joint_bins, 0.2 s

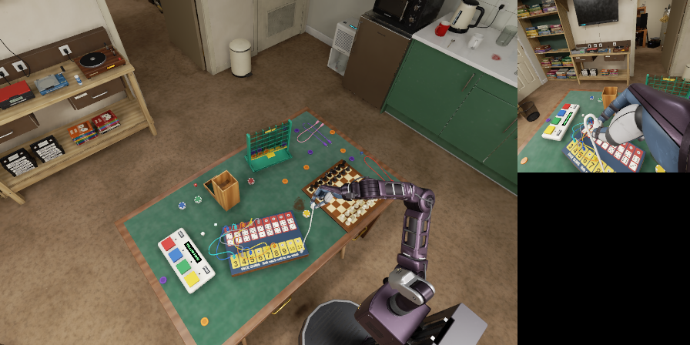R joints 143 38 -98 93 111 -60 88, 476 -11 515, 10 73 -68, 99 -13 0, 1, tips 11 29 105, 13 49 106, 5 38 55, -8 35 48, -18 34 44. Torso joints 546. Base. Camera 201 506 1472, 44 -39 -81, -66 -75 0

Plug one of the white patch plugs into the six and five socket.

128 131 120 137 125 137 132 0 128 128 128 128 128 128 128 128 128 128 128 128 128 128 128 129 128 128 128
